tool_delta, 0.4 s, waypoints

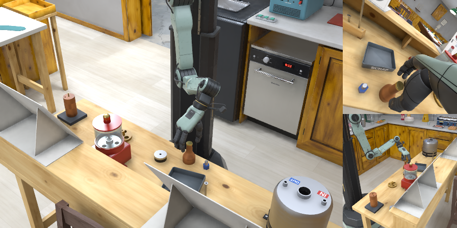R 73 1136 1390, 0 100 0, -79 0 -61, 72, tips 19 11 149, 30 102 150, 8 102 150, -13 48 79. Base. Camera 1237, 0 58 82, 100 1 0

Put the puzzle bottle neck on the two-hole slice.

R499500560500500500501t500500500i500500500m500500500r500500500 B500500500
